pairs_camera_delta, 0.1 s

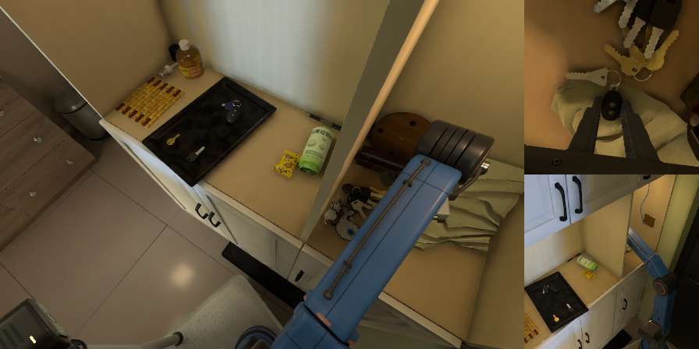R 389 99 625, 31 50 81, 23 -87 44, 28. Camera 636, -5 -46 -88

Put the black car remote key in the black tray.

position x=-1 y=-6 z=-11 rotation rx=+0.5 ry=+0.8 rz=-0.5 grip=-6
